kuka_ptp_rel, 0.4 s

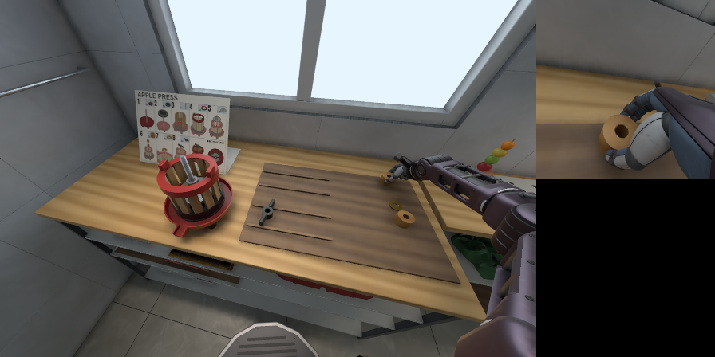R joints 80 62 -98 55 81 -33 55, 608 -494 40, 26 26 -93, 71 -71 0, 41, tips 13 13 104, 20 66 106, 5 67 105, -8 33 50, -18 34 45. Torso joints 600. Base. Camera 133 -7 525, 71 -3 -70, -4 -100 0

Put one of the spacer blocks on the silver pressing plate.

PTP_REL {A1 5.80, A2 4.22, A3 1.33, A4 13.74, A5 -6.61, A6 -7.26, A7 5.52}
GRIP(26.3)
SET_ring({ring_x 0.1, ring_y 1.0, ring_z -1.6})
SET_little({little_x -0.2, little_y 0.7, little_z -1.6})
